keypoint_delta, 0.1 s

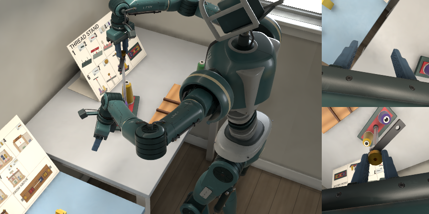R -146 1057 1425, 1 100 1, -66 1 -75, 25. L -225 1201 1083, -34 94 2, 4 0 100, 67. Base. Camera 1404, 1 69 72, 100 -1 0

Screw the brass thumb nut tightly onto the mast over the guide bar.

R500506500482499481516499519 L500500500 B500500500
